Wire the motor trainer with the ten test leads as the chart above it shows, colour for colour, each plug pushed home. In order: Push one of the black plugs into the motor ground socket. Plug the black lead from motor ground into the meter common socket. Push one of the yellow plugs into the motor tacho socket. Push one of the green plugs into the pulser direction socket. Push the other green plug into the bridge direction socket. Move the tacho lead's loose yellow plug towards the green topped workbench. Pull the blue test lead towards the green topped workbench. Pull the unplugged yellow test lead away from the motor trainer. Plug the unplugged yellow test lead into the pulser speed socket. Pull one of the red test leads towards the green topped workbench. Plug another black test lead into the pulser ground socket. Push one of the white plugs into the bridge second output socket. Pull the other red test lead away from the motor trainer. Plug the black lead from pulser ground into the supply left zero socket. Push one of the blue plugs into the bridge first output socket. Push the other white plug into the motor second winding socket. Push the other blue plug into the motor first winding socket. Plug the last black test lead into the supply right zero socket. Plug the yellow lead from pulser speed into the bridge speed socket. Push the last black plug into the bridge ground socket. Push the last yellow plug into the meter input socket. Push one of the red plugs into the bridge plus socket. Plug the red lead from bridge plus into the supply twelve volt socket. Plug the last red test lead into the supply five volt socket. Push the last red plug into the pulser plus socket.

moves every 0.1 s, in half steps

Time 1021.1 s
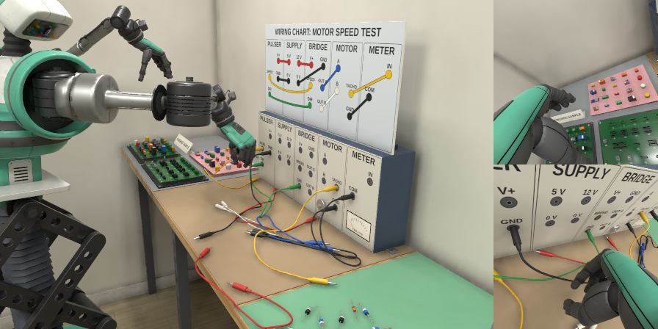C519 R494601554490597523591519462007t515531624i515563625m507543574r490540566l479539560e467541466 L417542621500600500430500428096t515512623i521394624m504394625r487393622l472396602e328532628

R478528447493446489500e482494424
R476528446493446489500
R475526448494446487500
R474526450496448488500
R477524453497450489500
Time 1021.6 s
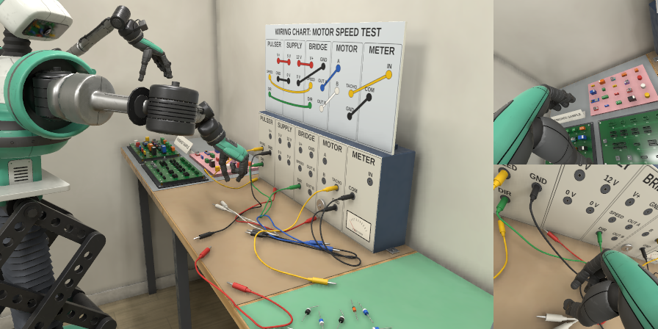C519 R488609539492599511599506512007t515531624i515563625m507543574r490540566l479539560e462541447 L417542621500600500430500428096t515512623i521394624m504394625r487393622l472396602e328532628

R479524457499456490500
R482524464501462491500
R488532474501476494500
R493540484499488497500
R497530493
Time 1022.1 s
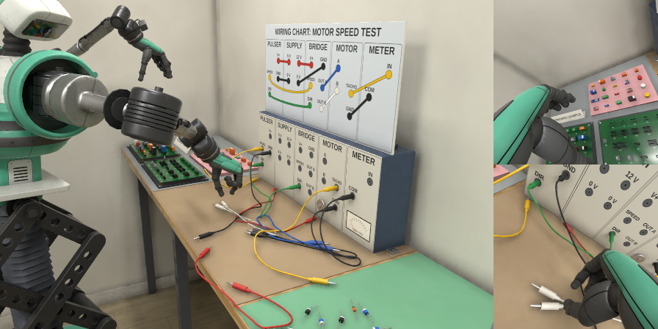C519 R484617531496600509592500539007t515531624i515563625m507543574r490540566l479539560e455541436 L417542620500600500430500428096t515512623i521394624m504394625r487393622l472396602e328532628

hold
hold
hold
R517498510
R533500522
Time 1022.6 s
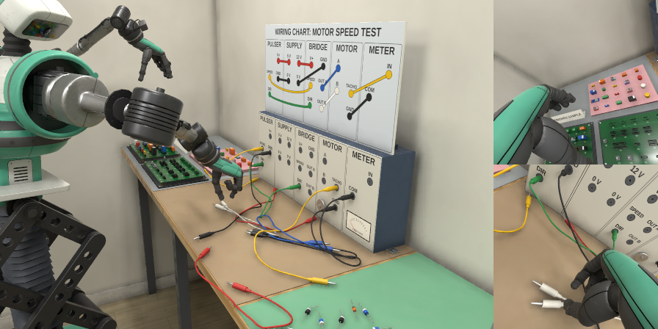C519 R484618530496600508592500540007t515531624i515563625m507543574r490540566l479539560e456542437 L417542621500600500430500428096t515512623i521394624m504394625r487393622l472396602e328532628

R544500531
R547500530
R542498527
R535498523
R520498514501500498500
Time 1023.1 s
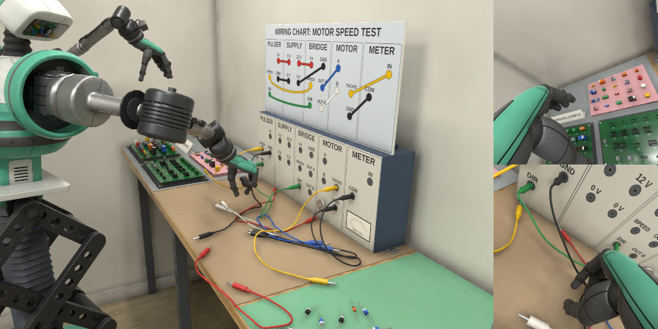C519 R495618538496600508592501540007t515531624i515563625m507543574r490540566l479539560e460543445 L418542621500600500430500428096t515512623i521394624m504394625r487393622l472396602e328532628

hold
R500500500
hold
R497500498
R479504497
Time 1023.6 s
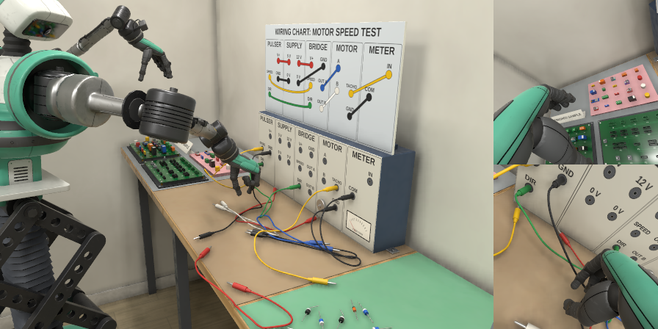C519 R497618539496600509592500540007t515531624i515563625m507543574r490540566l479539560e461543445 L417542621500600500430500428096t515512623i521394624m504394625r487393622l472396602e328532628

R459508494502502501500
R444510492
R442512491
R454524491
R470532496
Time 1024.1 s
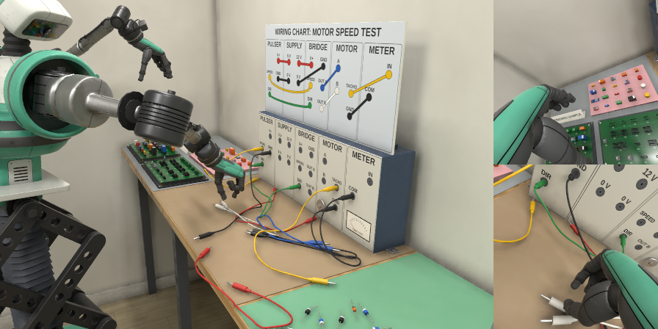C519 R485622537496599510592500539007t515531624i515563625m507543574r490540566l479539560e459544443 L417542621500600500430500428096t515512623i521394624m504394625r487393622l472396602e328532628

R485532498e506502510
R496524500
R502512501
hold
hold
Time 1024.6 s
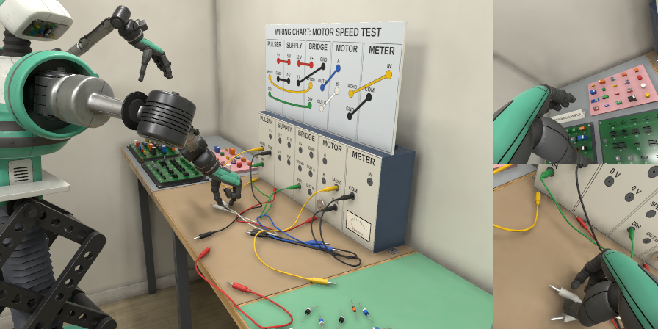C519 R483627537496599510592500539007t515531624i515563625m507543574r490540566l479539560e460544445 L417542621500600500430500428096t515512623i521394624m504394625r487393622l472396602e328532628

hold
R500502500
Rt501501500
Rt501505499i501496499m500500499r500500499l500500499
Rt501510498i501492498m500500497r500500497l500500497
Rl501500497
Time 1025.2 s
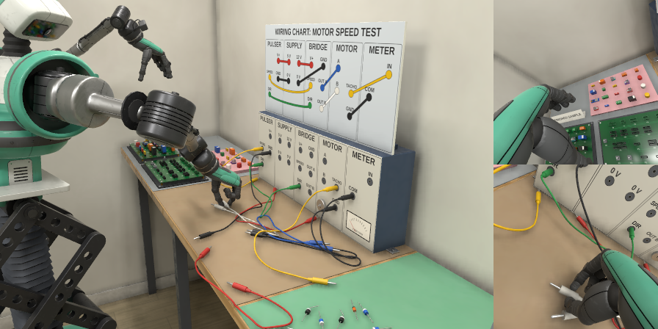C519 R483627537496599509592500539001t515535624i516558624m507543572r490540564l479539558e460544445 L417542621500600500430500428096t515512623i521394624m504394625r487393622l472396602e328532628

Rm500500497r500500497
Rm500500497r500500497l501501498
Rm500500497l500500498
Rm500500497r500500497l500500498
Rm500500497r500500497l500500498
Rm500500497l500501498
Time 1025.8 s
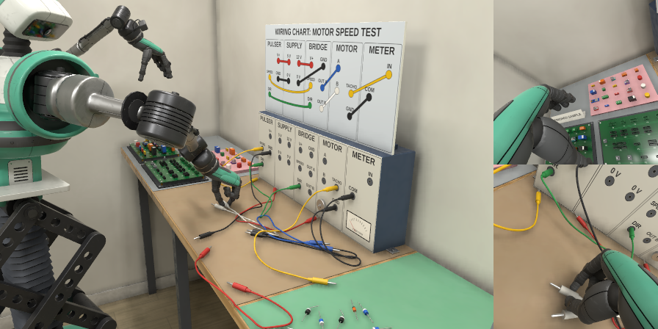C519 R483627537496599509592500539000t515535624i516558624m507543567r490540560l479540554e460544445 L417542621500600500430500428096t515512623i521394624m504394625r487393622l472396602e328532628

Rm500500497r500501498l500501498
Rm500501498
Rr500501498l500501499
Rm500501499r499501499l500501499
hold
Rr499501499
Rr500501499
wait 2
Rt501509497i501492498
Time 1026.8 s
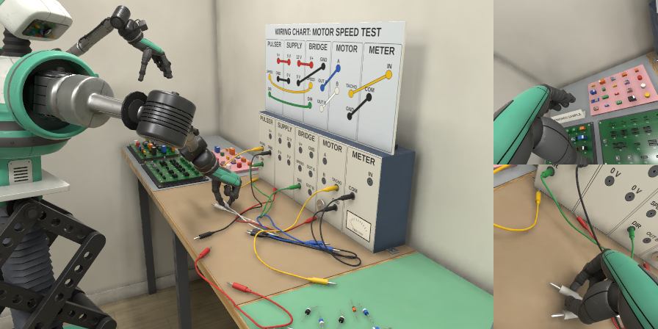C519 R483627537496599509592500539001t515535624i516558624m507545564r490542556l478542552e460544445 L417542621500600500430500428096t515512623i521394624m504394625r487393622l472396602e328532628

R500500500t501512496i502490497
R500498500
R500496500t501512496i502490496m499500499l500500499
R500494500r500501499
R500492500
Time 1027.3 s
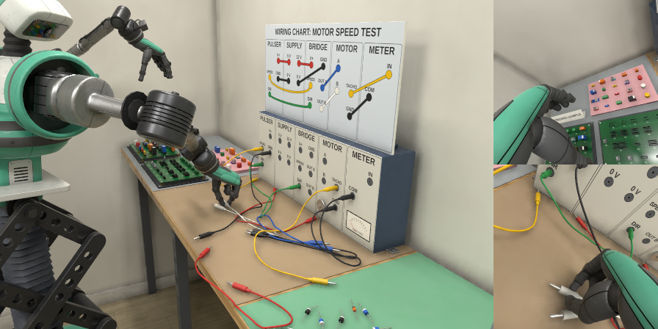C519 R483626537496599509592500539000t515536623i517557624m506545563r490543556l478542551e460544445 L417542621500600500430500428096t515512623i521394624m504394625r487393622l472396602e328532628

R500486500
R503482499502502501500
R512474496501514505500
R524468491503526511500
R533464487502534513500
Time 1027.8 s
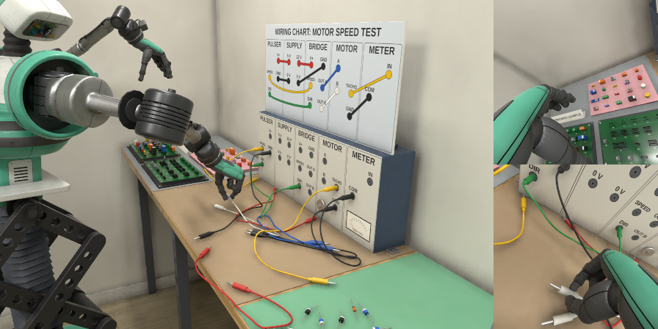C519 R486620536492599512596504527000t515536623i517557624m506545563r490543556l478542551e459543443 L417542621500600500430500428096t515512623i521394624m504394625r487393622l472396602e328532628

R539466486503536514500
R541468485503538511500
R541468485504538509500
R541470485504538509500
R541472485505538508500
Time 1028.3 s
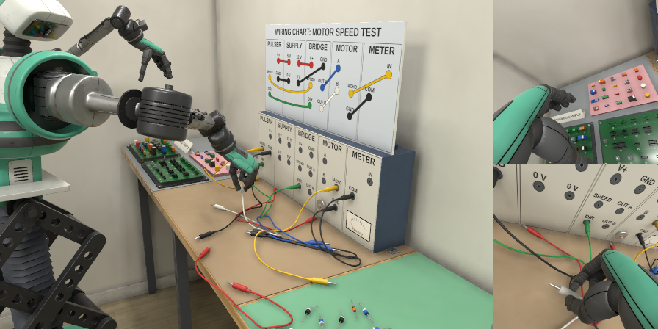C519 R495613532488598518599512498000t515536623i517557624m506545563r490543556l478542551e460541443 L417542621500600500430500428096t515512623i521394624m504394625r487393622l472396602e328532628

R541474485505538508500
R538478483503536507500
R535482481505536508500
R531488479506538506500
R532492477506538506500
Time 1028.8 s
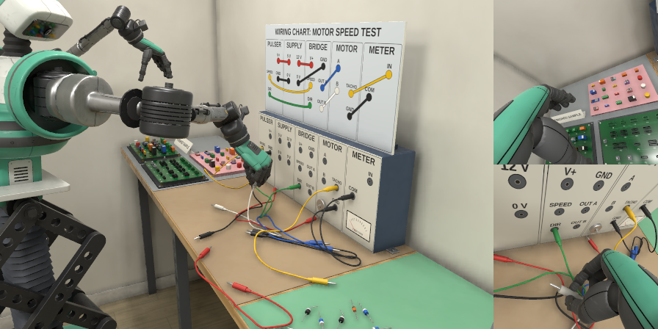C519 R506608528490596528591520463000t515536623i517557624m506545563r490543556l478542551e460541444 L417542621500600500430500428096t515512623i521394624m504394625r487393622l472396602e328532628

R529494478504538505500
R529494478504538505500
R529496478506538506500
R529500478506538506500e503496507
R530506481506538506500e506494513
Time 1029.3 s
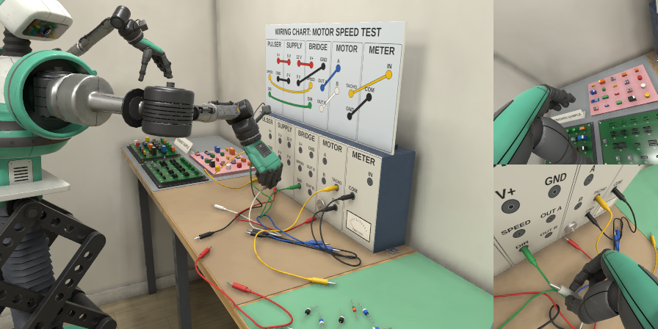C519 R513607523495594534575526439000t515536623i517557624m506545563r490543556l478542551e461541446 L417542621500600500430500428096t515512623i521394624m504394625r487393622l472396602e328532628

R531512483505538503500
R532520486505540503500
R532524489505540503500t502512497i501490497
R532524489505538503500
R533522487505538503500
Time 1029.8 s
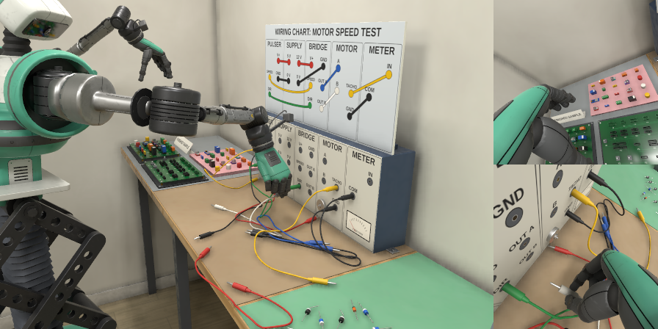C519 R522612519506592539546533418000t516537624i516558625m506545563r490543556l478542551e463541451 L417542621500600500430500428096t515512623i521394624m504394625r487393622l472396602e328532628

R530520488505534503500t502512496i502488496
R519514492502522501500
hold
hold
hold
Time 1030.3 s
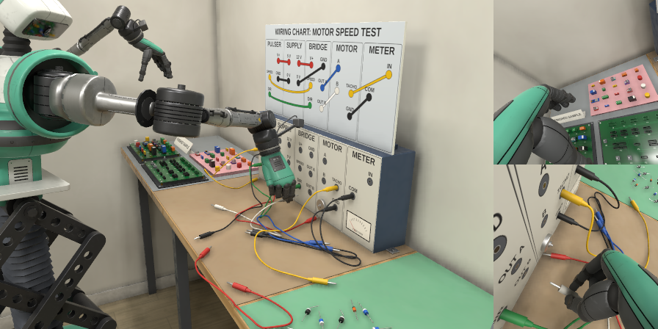C519 R526615518510591540535534413000t516537624i516558625m506545563r490543556l478542551e464543454 L417542621500600500430500428096t515512623i521394624m504394625r487393622l472396602e328532628

R516498508501496498500
R533498515502494497500t501510497i501490497
R540498519502494497500t501509497
R534500518501496498500i501491497
R527500514t501508498
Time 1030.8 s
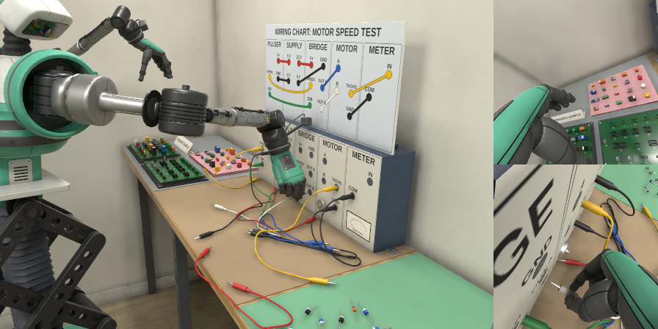C519 R533615522510591541538535414000t516537624i516558625m506545563r490543556l478542551e466544459 L418542621500600500430500428096t515512623i521394624m504394625r487393622l472396602e328532628

R520498510
R511498504
hold
hold
Rt501508497
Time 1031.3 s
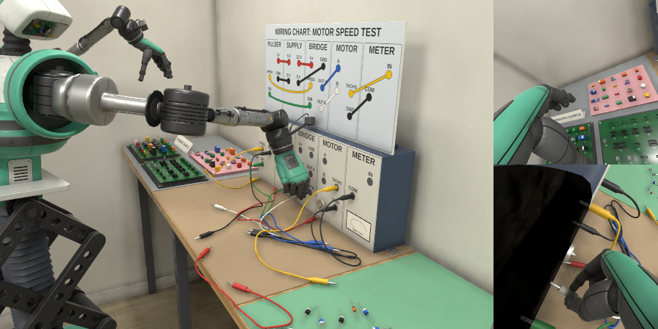C519 R535614522510591541539535414000t516536624i516558625m506545563r490543556l478542551e466544462 L417542621500600500430500428096t515512623i521394624m504394625r487393622l472396602e328532628

Ri501492497
R502498501
R503498502
R503500502501500498500
R503500502502500497500
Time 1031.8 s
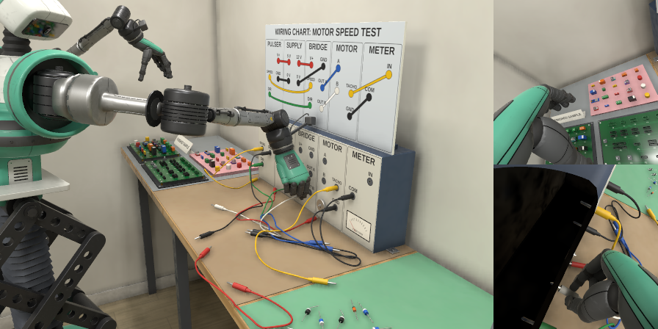C519 R536614523510590541539535414000t515536624i516558625m506545563r490543556l478542551e466544462 L417542621500600500430500428096t515512623i521394624m504394625r487393622l472396602e328532628

R502502501502502492500
R501502503502502492500
R501504503503502495500
R503502502502500497500e499494497
hold
